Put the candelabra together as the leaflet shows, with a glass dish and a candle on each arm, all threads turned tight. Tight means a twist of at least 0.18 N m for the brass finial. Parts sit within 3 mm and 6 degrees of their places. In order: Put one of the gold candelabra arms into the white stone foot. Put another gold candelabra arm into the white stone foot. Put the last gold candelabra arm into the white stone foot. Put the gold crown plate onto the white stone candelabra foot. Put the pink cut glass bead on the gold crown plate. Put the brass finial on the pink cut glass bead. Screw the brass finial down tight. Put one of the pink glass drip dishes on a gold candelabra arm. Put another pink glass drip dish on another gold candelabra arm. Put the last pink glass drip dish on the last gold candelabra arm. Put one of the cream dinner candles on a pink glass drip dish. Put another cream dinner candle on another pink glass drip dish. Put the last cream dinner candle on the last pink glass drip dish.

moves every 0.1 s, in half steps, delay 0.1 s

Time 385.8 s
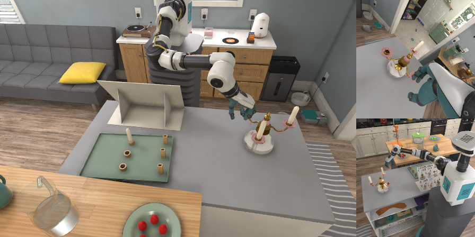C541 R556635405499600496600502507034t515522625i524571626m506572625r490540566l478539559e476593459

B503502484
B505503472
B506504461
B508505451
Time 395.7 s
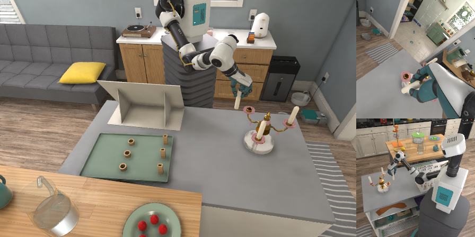C541 R567634442501600500600499500012t516533625i525559626m506560625r490543556l478542551e515625503

R586486515500490500500t502515496i498491497
R555504510t502516495i498490497m500493497
R525520505499498499500
R504520504
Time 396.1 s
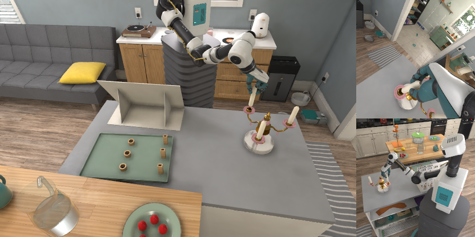C541 R582633444501600500600499506011t515533625i525559626m506560625r490543556l478542551e527617504

hold
hold
hold
hold
hold
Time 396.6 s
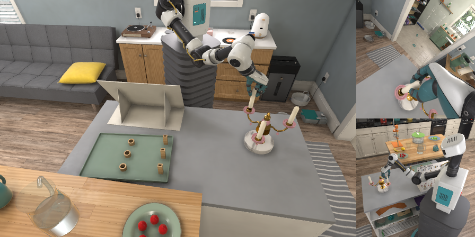C541 R582636444501600500600498506011t515533625i525559626m506560625r490543556l478542551e526618505

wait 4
R497500500503500500500
R494504497507500501500
R496508499
R499508501
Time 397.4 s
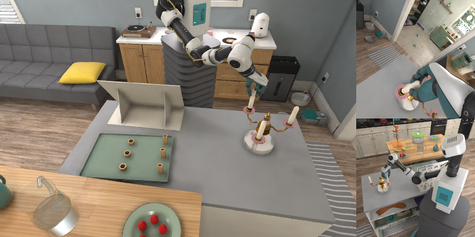C541 R581636444501600503600499506011t515533625i525559626m506560625r490543556l478542551e526617504

R501510504
R501508504
hold
hold
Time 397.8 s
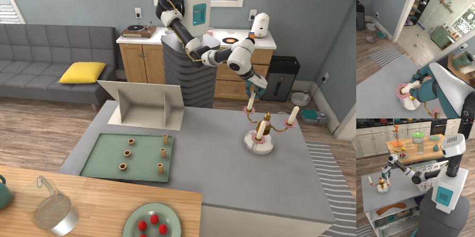C541 R581639443501600504600499506011t515533625i525559626m506560625r490543556l478542551e525618504

hold
Rt501516495m500494497
hold
R499498501
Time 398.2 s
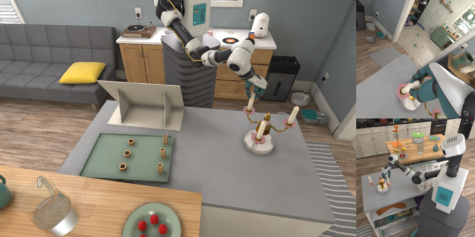C541 R581639443501600503600499506011t515533625i525559626m506560625r490543556l478542551e525618504

hold
Rt502511497i498493497m500495499
hold
hold
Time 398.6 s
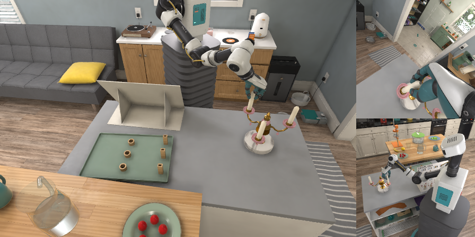C541 R581639443501600503600499506012t514533625i525559626m507561625r490543556l478542551e525618504

R500504503
R500510503
R501514504
R501512504
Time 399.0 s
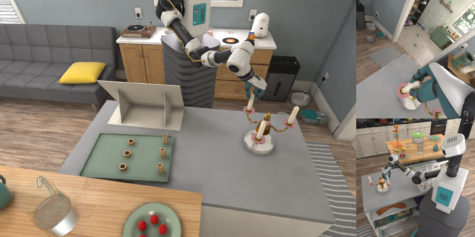C541 R581641443501600503600499506012t515533625i524559626m507560625r490543556l478542551e525619504

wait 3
R500498503t501509498i499494499m499497499
Rt500503499i500498499m500499499
Rt500499500i500501500m500501500
Rt500497500i500503500m501503500
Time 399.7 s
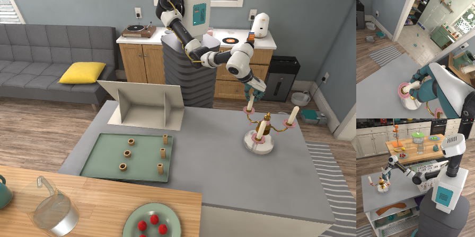C541 R581643443501600503600499506013t515532625i525559626m506561625r490543556l478542551e524619505

Rt500495500i500505500m500505500
Rt500489499i500513499m500512499r500498504l501498502
Rt500492500i499510500m500509500l500499503
Rm500505500r500498507l501498506
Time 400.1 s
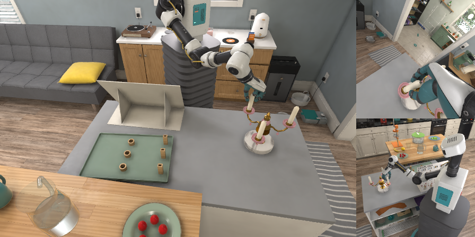C541 R581643443501600503600499506024t515527625i525565626m507566625r490543556l478541551e524619505

Ri499501500r500500504
Rt501501500r500500502l500500503
Rr500500502l500500502
Rr500500502l500500502
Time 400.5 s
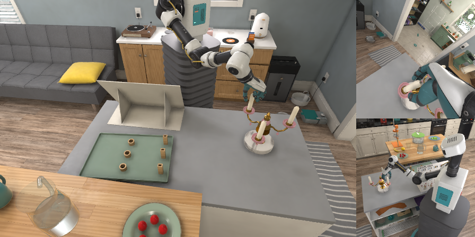C541 R580643443501600503600499506034t515522625i524571625m507571625r490541563l478540557e524619505

R501492504
R501476504r500500502
R500458503
R500444503r500499501
R500436503r500499501
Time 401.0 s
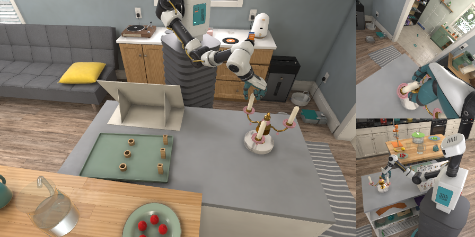C541 R581640443501600503600499506034t515522625i524571625m507571625r490541565l478540559e525618504

R501428504497500500500
R501424504496500501500
R501436504496500501500
R501452504496500501500
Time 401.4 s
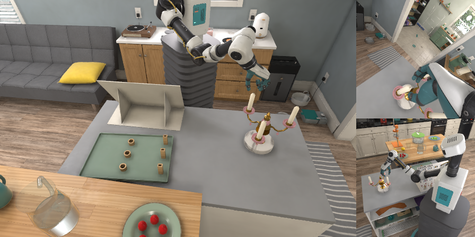C541 R581628443501600502600499506034t515522625i524571625m507571625r490540566l479540559e527613502

R500476503
R501488501
hold
hold
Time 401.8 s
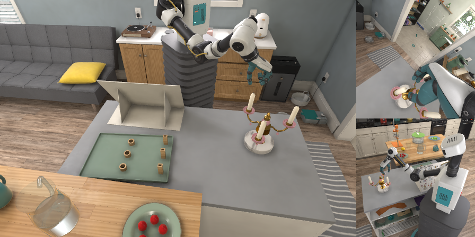C541 R580620443500600500600500506034t515522625i524571625m507571625r490540566l479540559e528610501

R489496497500504500500t500488500i500511500m500511500
R477494489500508500500t500479500i500520500m500520500
R462492479500514500500
R449490472500520500500
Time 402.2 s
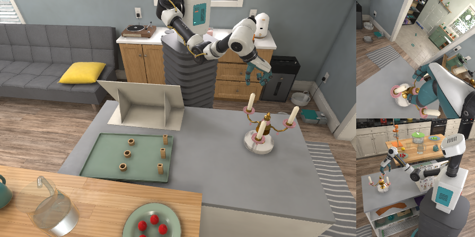C541 R579620442500600500600500504044t515517625i524577626m507577625r490540566l479540559e527611500

R435488464500524500500
R429488458500526500500i500501500
R423488455499528501500
R422486454499530501500
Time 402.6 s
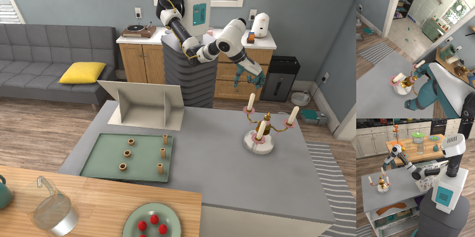C541 R566618434500600500599500488075t515501625i524591625m507591625r490540566l479540559e519613496

R423486455500530500500
R429486458500528500500
R439490465500524500500
R452490472500518500500
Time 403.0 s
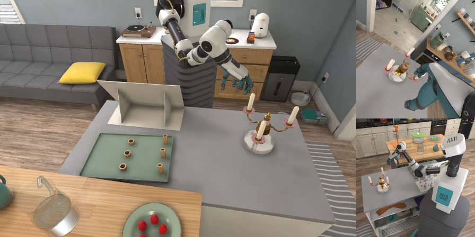C541 R551616424500600500595500468075t515501625i524592626m507591625r490540566l479540559e509614491

R465492482499514501500
R477492489499508501500
hold
R497496500500502500500
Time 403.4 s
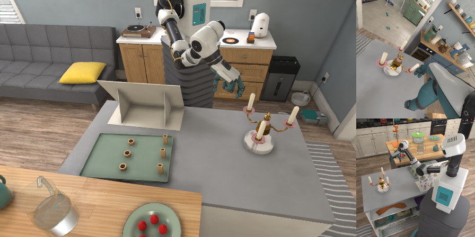C541 R543615419500600500591500459075t515501625i524592626m507591625r490540566l479540559e503613488

hold
hold
hold
hold
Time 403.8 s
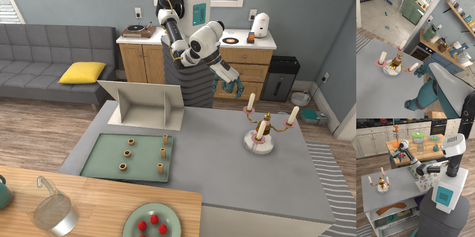C541 R542615419500600500590500457075t515501625i524592626m507591625r490540566l479540559e503613488

R501496504
hold
hold
hold
